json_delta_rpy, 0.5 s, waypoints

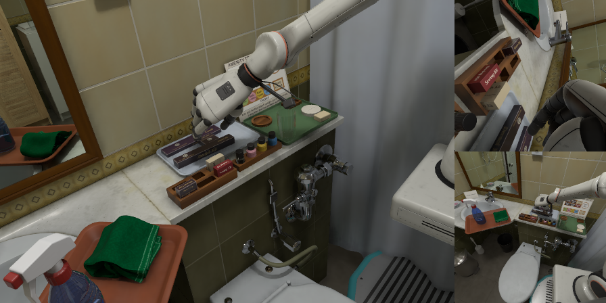R 635 334 87, 59 -15 -80, 23 97 -2, 39, tips 22 24 176, 21 108 178, 9 62 105, -14 57 94, -30 55 85. Base. Camera -34 878 577, 63 -55 -55, -71 -69 -12

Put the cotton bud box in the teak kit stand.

{"arm": {"position": {"x": 69.1, "y": -33.2, "z": -20.9}, "rotation": {"roll": 6.1, "pitch": 21.8, "yaw": 5.4}, "thumb": {"thumb_x": -0.9, "thumb_y": 0.2, "thumb_z": 0.0}, "middle": {"middle_x": 0.0, "middle_y": 0.0, "middle_z": -0.6}, "ring": {"ring_x": -0.1, "ring_y": 0.1, "ring_z": -0.7}, "little": {"little_x": 0.3, "little_y": 0.5, "little_z": -0.4}}, "base": {"forward": 0.1, "left": 0.0, "turn_left": 0.0}}
